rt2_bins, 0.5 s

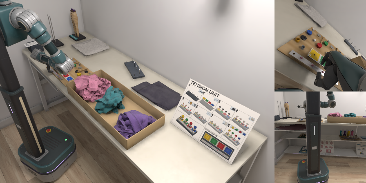R 285 19 830, -1 0 -100, 95 -31 -1, 15, tips 17 26 107, 17 68 107, 6 43 74, -10 40 66, -22 39 60. Base. Camera -735 -1367 1827, 68 41 -60, 51 -86 0

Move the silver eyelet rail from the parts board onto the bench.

0 128 128 119 128 128 128 215 128 128 128 128 128 128 128 128 128 128 128 128 128 128 128 128 128 128
